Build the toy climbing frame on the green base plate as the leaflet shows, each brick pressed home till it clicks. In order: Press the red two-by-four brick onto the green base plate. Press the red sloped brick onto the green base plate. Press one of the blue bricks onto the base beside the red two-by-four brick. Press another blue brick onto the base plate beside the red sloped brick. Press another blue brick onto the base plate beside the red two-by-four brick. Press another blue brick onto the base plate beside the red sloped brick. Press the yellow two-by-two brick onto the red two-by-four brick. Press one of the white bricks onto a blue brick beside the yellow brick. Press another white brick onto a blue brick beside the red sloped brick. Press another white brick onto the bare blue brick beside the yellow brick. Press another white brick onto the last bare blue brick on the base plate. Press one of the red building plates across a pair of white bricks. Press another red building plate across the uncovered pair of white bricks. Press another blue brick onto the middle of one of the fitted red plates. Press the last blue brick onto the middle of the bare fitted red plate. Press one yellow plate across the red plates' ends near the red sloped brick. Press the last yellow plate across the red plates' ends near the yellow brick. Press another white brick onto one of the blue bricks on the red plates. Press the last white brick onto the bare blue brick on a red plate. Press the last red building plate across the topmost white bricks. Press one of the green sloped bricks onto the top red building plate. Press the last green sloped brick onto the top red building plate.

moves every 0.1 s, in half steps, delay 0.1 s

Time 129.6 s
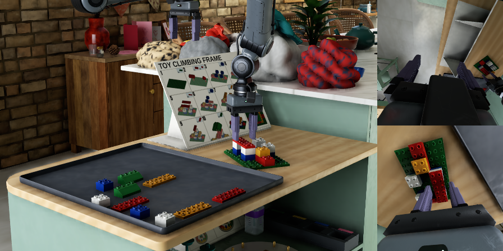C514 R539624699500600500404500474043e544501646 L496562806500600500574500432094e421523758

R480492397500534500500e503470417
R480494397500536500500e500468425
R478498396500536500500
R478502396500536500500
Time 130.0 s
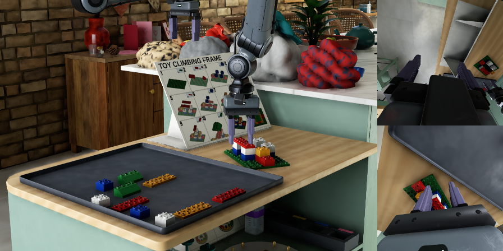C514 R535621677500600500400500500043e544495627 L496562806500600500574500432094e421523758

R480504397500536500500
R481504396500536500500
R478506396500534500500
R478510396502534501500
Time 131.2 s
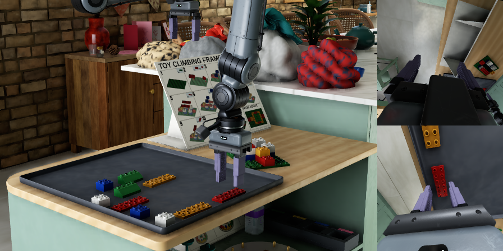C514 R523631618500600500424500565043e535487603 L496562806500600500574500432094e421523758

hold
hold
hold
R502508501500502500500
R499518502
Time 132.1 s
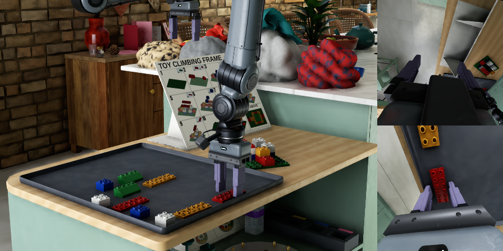C514 R523638619500600500425500566043e533493605 L496562806500600500573500432094e421523758

hold
R500502500
hold
hold
R500500500500502500478
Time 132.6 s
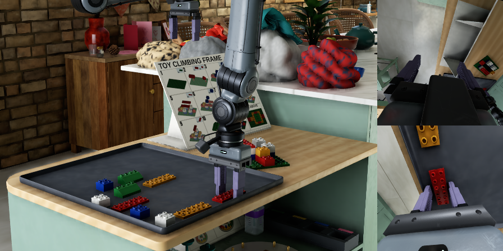C514 R523639619500600500425500566043e532495606 L496562806500600500573500432094e421523758

hold
hold
hold
hold
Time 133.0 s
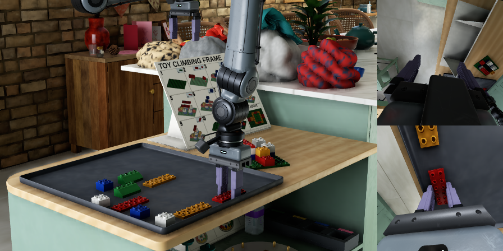C514 R523639619500600500425500567031e532495606 L496562806500600500573500432094e421523758

hold
R500496500
R500482500
R502468504500498500500
R513456528500488500500
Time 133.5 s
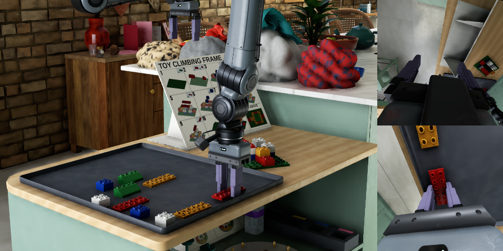C514 R523635619500600500425500566031e534491605 L496562806500600500573500432094e421523758

R521450558500478500500
R529458582500472500500
R533472594500470500500
R532482599500468500500
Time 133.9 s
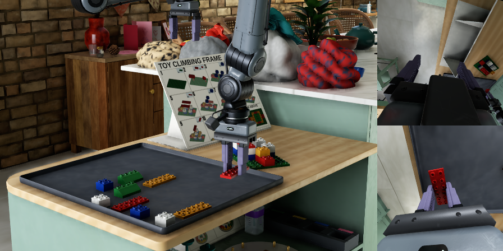C514 R529626635500600500413500550031e539486607 L496562806500600500573500432094e421523758

R534486603500466500500e521512543
R536488601500466500500
R537490599500468500500
R535492598500468500500
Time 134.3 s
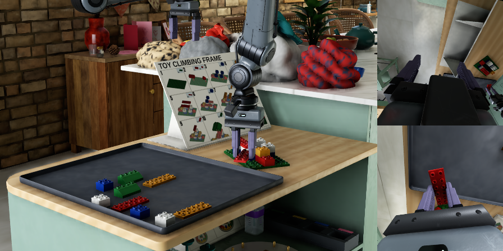C514 R536623655500600500404500529031e542488614 L496562806500600500574500432094e421523758

R536492601500466500500
R536492601498466499500
R536494601498468499500
R536498601500468500500e512518583
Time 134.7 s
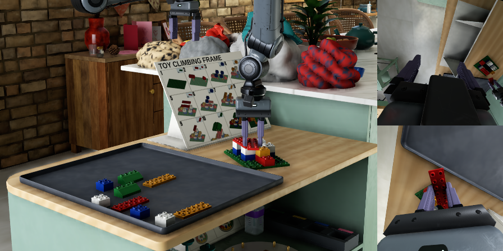C514 R544622678500600500400500503031e545494627 L496562806500600500573500432094e421523758

R534498600500468500500
R535500598500468500500
R532504592500470500500
R525510570500476500500
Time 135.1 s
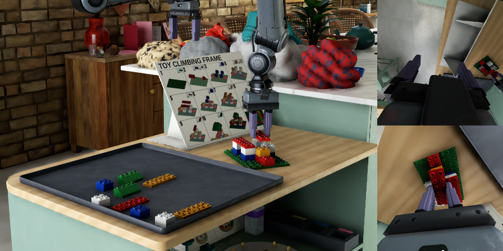C514 R552622700500600500402500478031e546498646 L496562806500600500573500432094e421523758

R516516544500486500500
R507514519500494500500
R501508506
R502504501
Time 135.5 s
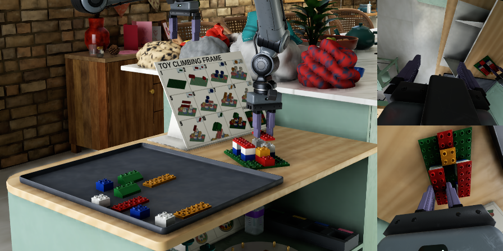C514 R555625709500600500405500469031e544501658 L496562806500600500573500432094e421523758

hold
hold
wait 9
R500506500
R500512500500498500500
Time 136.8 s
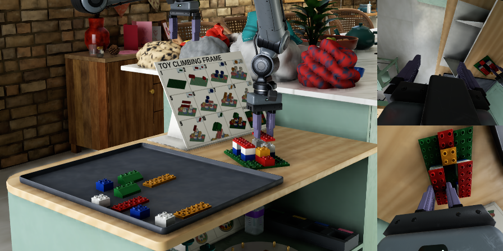C514 R555625709500600500405500469031e544501658 L496562806500600500573500432094e421523758

R499512502
R500510500
R500508500
R500508500
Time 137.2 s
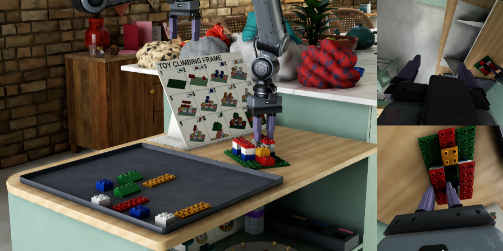C514 R555627709500600500405500468031e542503660 L496562806500600500573500432094e421523758

R498510499
R497514498
R497520498
R497524498
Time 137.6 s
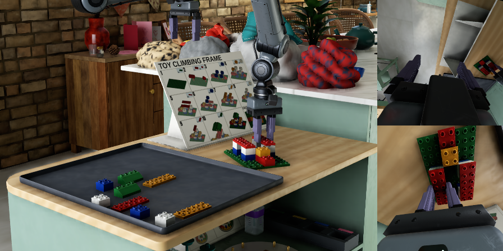C514 R555628709500600500405500468031e541503661 L496562806500600500573500432094e421523758

R495520497
hold
R497512498
R498504499
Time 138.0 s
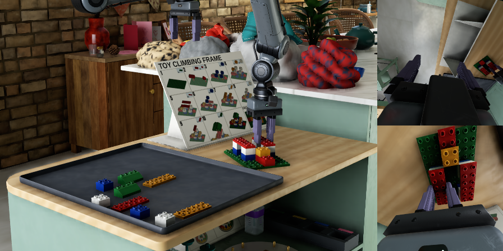C514 R555629709499600500405500468031e541504661 L496562806500600500573500432094e421523758

hold
hold
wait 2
R500502500499500497517
hold
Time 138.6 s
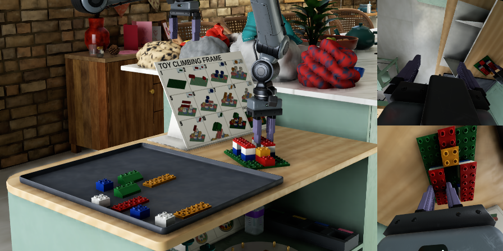C514 R555629709500600500405500468031e542503661 L496562806500600500573500432094e421523758

R498502499500500500500
hold
R500502500
hold
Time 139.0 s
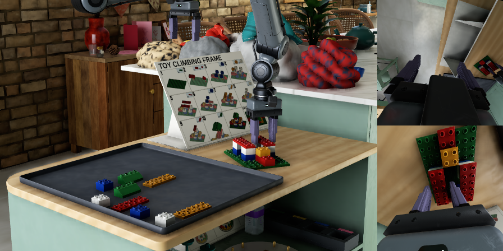C514 R555629709500600500405500468048e541504661 L496562806500600500573500432094e421523758

R500492500
R497478498
R480472484500498500500
R448474463500494500500e520480449
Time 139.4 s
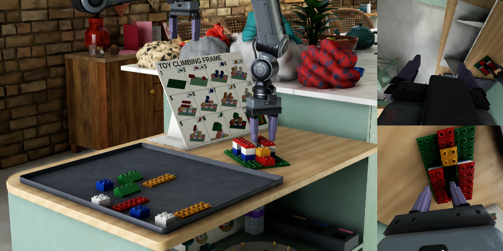C514 R554626708500600500405500468048e544501656 L496562806500600500574500432094e421523758

R422482447500492500500
R414488442500490500500
R415494440499488502500
R415496440499488502500
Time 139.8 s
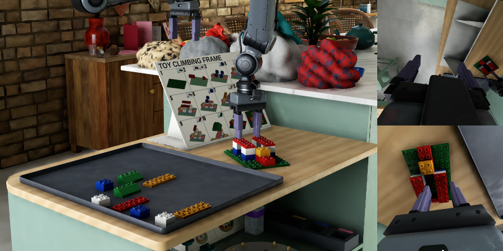C514 R539622698501600500407501462048e546499646 L496562806500600500573500432094e421523758

R414496442500490500500
R412498441500490500500e494498462
R412500441500490500500e494500469
R414500442500490500500
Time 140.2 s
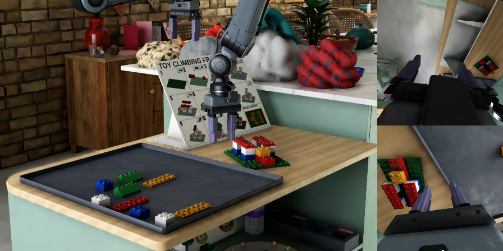C514 R518621683500600500411500454048e544498634 L496562806500600500573500432094e421524758

R414500442500490500500
R413502439500488500500
R412504441500488500500
R414504442502490501500e483514486
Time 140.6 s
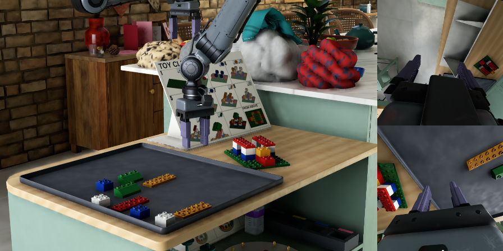C514 R501621672501600500415500447048e541500629 L496562806500600500573500432094e421524758

R414504442502490501500
R415504443500490500500
R412506441500490500500
R412508441500488500500e472530503
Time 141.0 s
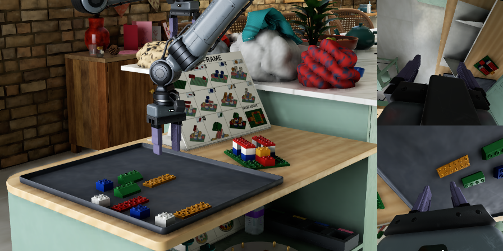C514 R479622657500600500420500440048e535506625 L496562806500600500573500432094e421524758

R414510442500488500500e466536511
R415510443500490500500e457538500
R414512442500490500500e444540486
R415516440500490500500e434540480
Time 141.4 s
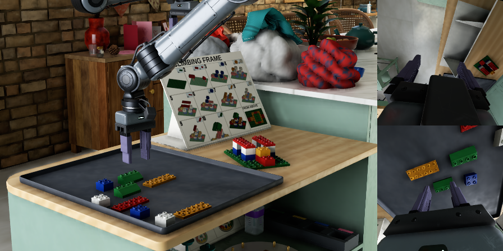C514 R459625644500600500425500433048e525514625 L496562806500600500574500432094e421523758

R427522451500490500500e436534481
R447526464500492500500e445526482
R470524480e463516487
R488514492e483506493
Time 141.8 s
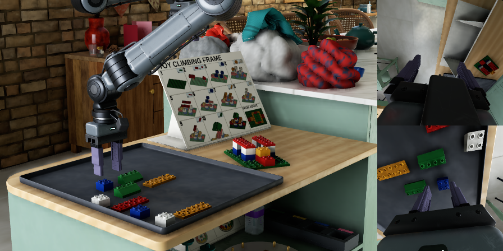C514 R445630634500600500430500429048e513520621 L496562806500600500573500432094e421524758

hold
R502502501
hold
R500500500
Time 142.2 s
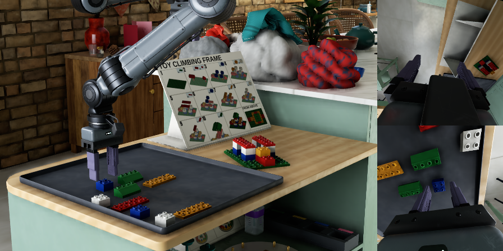C514 R444631633500600500430500429048e512520621 L496562806500600500573500432094e421523758

hold
R502502501
R502508504
R502516504
R501524503500502500500
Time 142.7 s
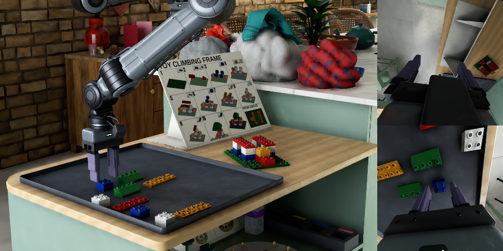C514 R445632634500600500430500429048e512520621 L496562806500600500573500432094e421523758

R499524502
R500516500
R500508500
hold
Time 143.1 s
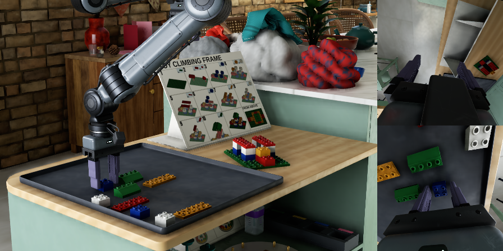C514 R445637634500600500429500429048e510522622 L496562806500600500573500432094e421523758

hold
hold
R500500500500500500473
hold
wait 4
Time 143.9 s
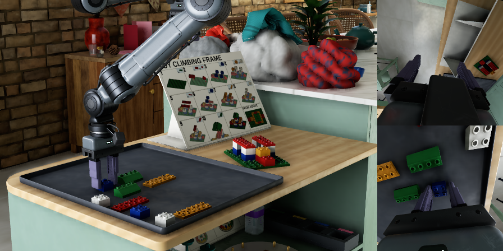C514 R445637634500600500429500429031e510522622 L496562806500600500573500432094e421523758

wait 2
R500498500
R500484500
R505468503
R525456517500504500500
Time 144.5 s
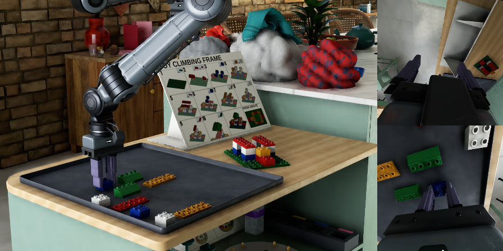C514 R445634634500600500429500429031e512521621 L496562806500600500573500432094e421523758

R550450534500508500500
R570460550500510500500e559460491
R579474558500510500500e554460495
R583482563500512500500e546462492
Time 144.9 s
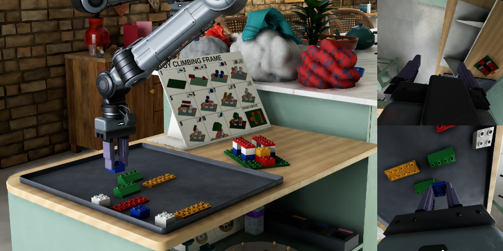C514 R454626641500600500426500433031e521514619 L496562806500600500573500432094e421523758

R586486563500512500500e539464492
R586488563500512500500e534470496
R586490563500512500500e529474500
R584490561500512500500e524480507
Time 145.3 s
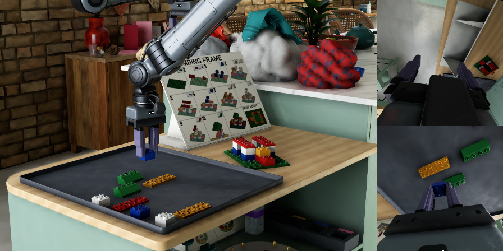C514 R476622657500600500419500441031e531505618 L496562806500600500573500432094e421523758

R584490561500512500500e523484513
R584492561500512500500e521490519
R584494561500512500500
R586496563500510500500
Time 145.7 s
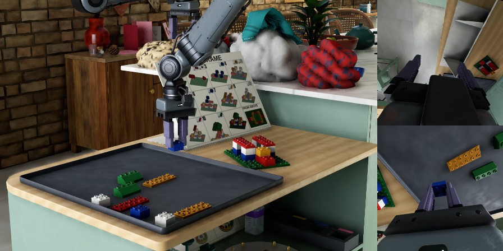C514 R495620671500600500414500449031e536503622 L496562806500600500573500432094e421524758

R584496561499510502500
R586496563500512500500
R586496563500512500500
R583498563500512500500
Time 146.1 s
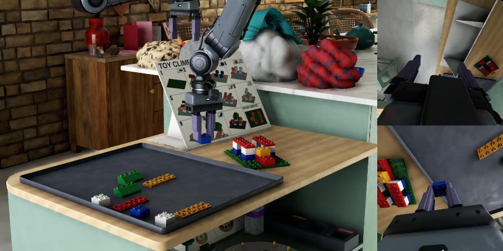C514 R514619685500600500410500457031e539503629 L496562806500600500573500432094e421523758

R584500561500512500500e513502549
R582502560500512500500e512502554
R577504557500510500500
R557510544500508500500
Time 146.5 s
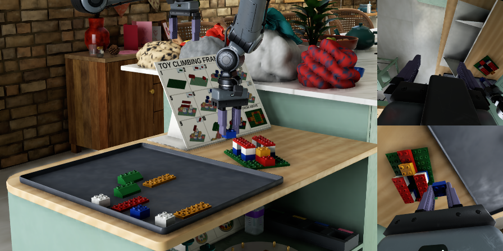C514 R533619698500600500406500465031e541504640 L496562806500600500573500432094e421523758

R539514528
R518512512499502497500
R505508503
R499506497500500500500
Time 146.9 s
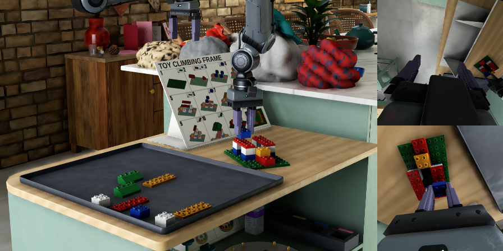C514 R540621704500600500405500468031e540505645 L496562806500600500573500432094e421523758

hold
R500500500
hold
hold
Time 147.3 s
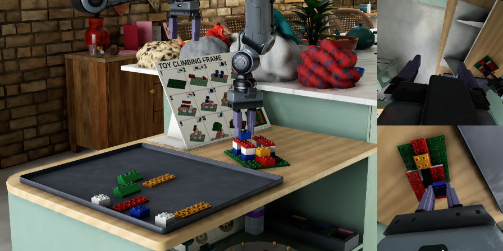C514 R540622704500600500405500468031e540505645 L496562806500600500573500432094e421523758

hold
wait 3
R501506498
R502512497
R499512497
